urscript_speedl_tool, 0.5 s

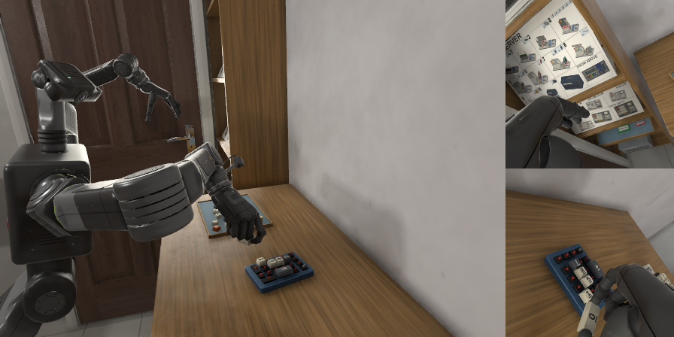R -38 389 674, 0 100 0, 76 0 -65, 20, tips 17 23 107, 17 70 108, 7 45 63, -10 42 56, -22 42 51. L -354 141 1215, 0 100 0, -87 0 -49, 96, tips 15 12 123, 21 -106 124, 4 -106 125, -13 -107 122, -28 -104 102. Base. Camera 451, -1 29 96, 100 5 0

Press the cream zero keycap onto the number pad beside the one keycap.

speedl(in_tool([-0.042, 0.091, 0.026, 0.01, -0.01, 0.69]), a=5) # right
rq_move(243) # right
set_thumb([0.000, 0.000, 0.000]) # right
set_index([0.000, 0.000, 0.000]) # right
set_middle([0.000, 0.000, 0.000]) # right
set_ring([0.000, 0.000, 0.000]) # right
set_little([0.000, 0.000, 0.000]) # right
speedl(in_tool([0.001, 0.001, -0.001, 0.00, 0.00, 0.00]), a=5) # left
rq_move(0) # left
set_thumb([0.000, 0.000, 0.000]) # left
set_index([0.000, 0.000, 0.000]) # left
set_middle([0.000, 0.000, 0.000]) # left
set_ring([0.000, 0.000, 0.000]) # left
set_little([0.000, 0.000, 0.000]) # left
set_base([0.000, 0.000, 0.000])
